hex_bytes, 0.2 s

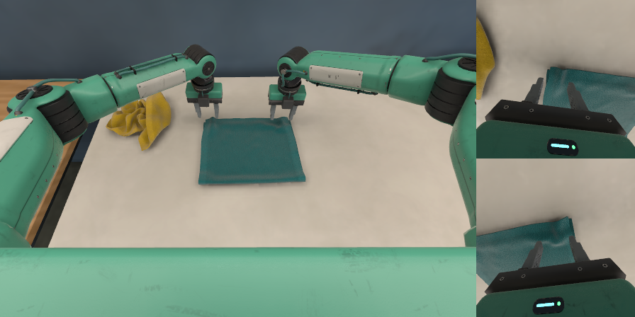R 153 605 562, 0 100 -1, 100 0 -2, 55. L -107 602 571, 0 100 1, 100 0 -1, 50. Base. Head 0 57. Camera 666, 0 84 54, 100 0 0

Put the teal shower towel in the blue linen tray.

7D37A179A8008008008007FF7FA8008008008008B2800800800800800
